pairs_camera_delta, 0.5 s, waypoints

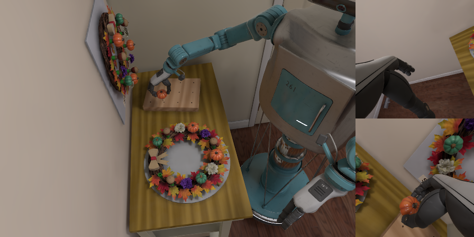R -79 -123 1209, 10 60 79, -99 14 2, 46, tips 15 16 124, 21 76 125, 4 77 125. L 314 233 653, 10 61 79, 83 -49 27, 96, tips 15 12 123, 21 -106 124, 4 -106 125. Base. Camera 1046, -10 -61 -79

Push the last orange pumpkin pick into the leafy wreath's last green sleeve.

R: position x=-3 y=+103 z=-80 rotation rx=-2.2 ry=-11.4 rz=-15.2 grip=-15 thumb thumb_x=+1 thumb_y=+8 thumb_z=-1 index index_x=+0 index_y=-5 index_z=+0 middle middle_x=+1 middle_y=-3 middle_z=+0 | L: position x=+0 y=+0 z=+0 rotation rx=+0.1 ry=+0.0 rz=+0.0 | base forward=+0 left=+0 turn_left=+0.0
